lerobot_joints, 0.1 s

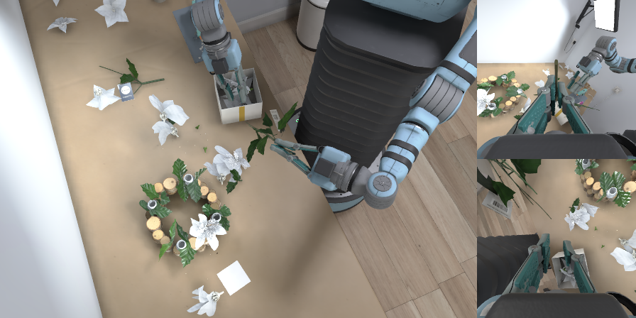R joints -2 60 118 77 -82 7, 333 -306 275, 19 37 -91, 34 -89 -29, 24. L joints 51 -14 39 69 -88 -59, 476 -135 371, -16 -97 -20, -87 4 49, 2. Torso joints 477. Camera 869 -63 1230, -35 -16 -92, -39 92 -1
{"right_j1.pos": -2.1, "right_j2.pos": 60.2, "right_j3.pos": 117.7, "right_j4.pos": 77.4, "right_j5.pos": -81.9, "right_j6.pos": 6.7, "right_grip.pos": 20, "left_j1.pos": 50.9, "left_j2.pos": -14.4, "left_j3.pos": 39.5, "left_j4.pos": 69.5, "left_j5.pos": -88.4, "left_j6.pos": -58.6, "left_grip.pos": 2, "t1.pos": 477.3}

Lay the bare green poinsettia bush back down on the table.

{"right_j1.pos": 2.1, "right_j2.pos": 57.0, "right_j3.pos": 117.2, "right_j4.pos": 76.6, "right_j5.pos": -85.1, "right_j6.pos": -1.9, "right_grip.pos": 20, "left_j1.pos": 51.0, "left_j2.pos": -14.4, "left_j3.pos": 39.4, "left_j4.pos": 69.5, "left_j5.pos": -88.4, "left_j6.pos": -58.6, "left_grip.pos": 0, "t1.pos": 477.3}
